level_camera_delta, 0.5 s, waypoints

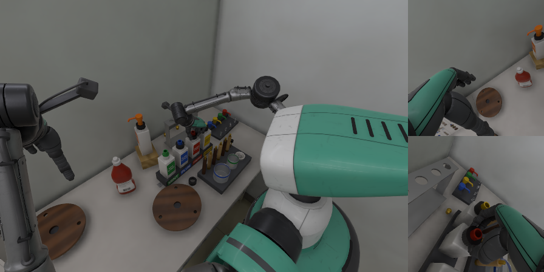R -8 619 653, 0 100 1, 66 -1 75, 29, tips 10 24 124, 24 69 125, 6 67 125, -10 43 56, -22 42 51. L -289 328 254, 1 100 1, 74 0 -67, 96, tips 15 12 123, 21 -106 124, 4 -106 125, -13 -107 122, -28 -104 102. Base. Camera 800, 5 69 72, 100 -7 0

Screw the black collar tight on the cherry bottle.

R500499500500514500485t516545479i497476491m500480491r500500500l501499500 L500500500 B500500500
